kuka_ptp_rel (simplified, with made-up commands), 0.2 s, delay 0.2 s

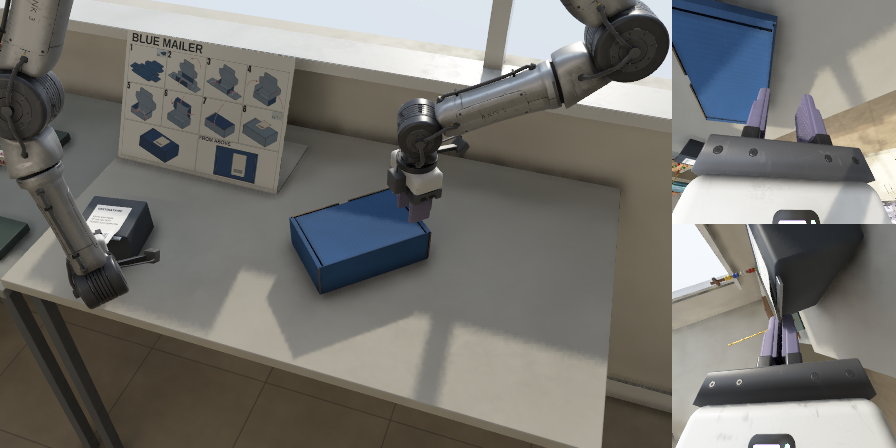R joints 18 30 -93 47 68 -92 -81, 87 -405 863, -85 -40 -33, 31 13 -94, 3. L joints 18 49 -102 117 11 -67 26, 107 209 963, 0 0 -100, 92 39 0, 34. Torso joints 693. Base. Camera 1008 74 1778, -73 0 -69, 1 100 -2

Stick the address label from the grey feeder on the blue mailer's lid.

R: PTP_REL {A1 2.68, A2 5.46, A3 -1.47, A4 10.46, A5 1.94, A6 -2.84, A7 4.19}
R: GRIP(0.0)
L: PTP_REL {A1 -0.11, A2 0.02, A3 -0.05, A4 0.18, A5 -0.10, A6 -0.14, A7 0.09}
SET_torso({t1 -0.9})
